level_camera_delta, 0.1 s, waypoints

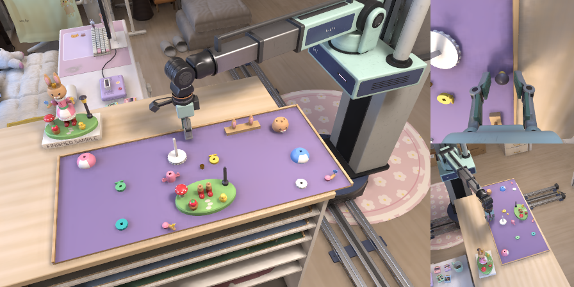R -125 798 854, 0 100 0, -23 0 97, 43. Base. Camera 1669, -3 71 70, 100 4 0

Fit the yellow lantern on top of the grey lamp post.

R500500500500500501461 B500500500
